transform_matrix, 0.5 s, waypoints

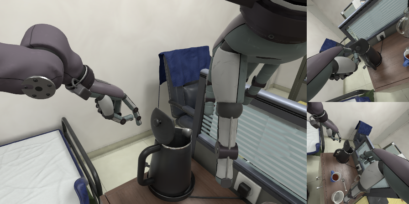R 339 -354 479, 0 0 -100, 100 0 0, 114, tips 15 -24 137, 21 109 141, 4 109 141, -13 110 136, -28 111 118. L 536 -135 313, 2 -2 -100, -79 62 -3, 0, tips 34 -89 105, 29 -118 140, 5 -32 67, -9 -29 61, -21 -30 56. Camera 123 -307 628, 87 14 -46, 18 -98 3
right matrix: 0.000 1.000 -0.001 0.339 1.000 0.000 0.001 -0.354 0.001 -0.001 -1.000 0.479; gripper: 0.114; thumb: 0.015 -0.024 0.137; index: 0.021 0.109 0.141; middle: 0.004 0.109 0.141; ring: -0.013 0.110 0.136; little: -0.028 0.111 0.118
left matrix: -0.617 -0.786 0.024 0.536 -0.787 0.617 -0.017 -0.135 -0.001 -0.029 -1.000 0.313; gripper: 0.000; thumb: 0.034 -0.089 0.105; index: 0.029 -0.118 0.140; middle: 0.005 -0.032 0.067; ring: -0.009 -0.029 0.061; little: -0.021 -0.030 0.056

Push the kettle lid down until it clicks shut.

left matrix: -0.645 -0.764 0.025 0.541 -0.765 0.644 -0.024 -0.143 0.002 -0.035 -0.999 0.310; thumb: 0.034 -0.088 0.105
